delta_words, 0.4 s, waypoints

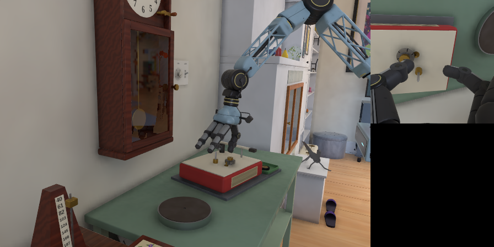R 162 312 1089, -11 99 -6, -70 -12 -70, 54, tips 0 -48 174, 30 125 157, 0 30 160, -30 125 157. Camera 1220, 0 19 98, 100 -2 0

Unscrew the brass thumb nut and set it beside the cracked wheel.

R right 34 down 21 away 50 tipaway 3 tipright 7 close 21t500519485i500500500m500496500r500500500
